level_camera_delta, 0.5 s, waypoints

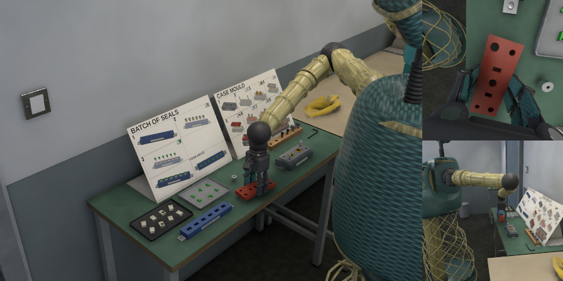R 173 1023 1415, 0 100 0, -59 0 81, 58. Base. Camera 1058, 0 50 86, 100 0 0

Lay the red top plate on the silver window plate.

R557432573501499500490
